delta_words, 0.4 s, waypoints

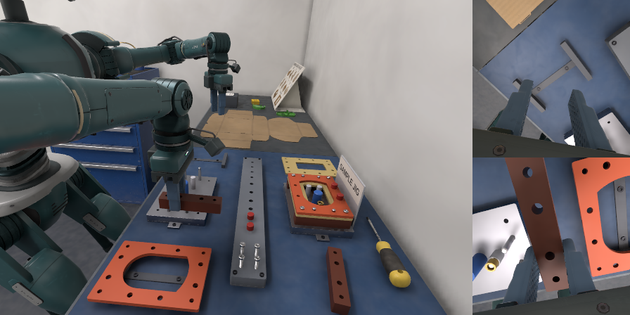R -108 303 421, 1 100 0, -9 0 -100, 26. L -55 224 843, 0 100 0, 55 0 -83, 40. Base. Camera 1202, 2 43 90, 100 -4 0

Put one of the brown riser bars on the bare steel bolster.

R left 45 down 10 away 63 ccw 1 close 25 L right 0 B500500500
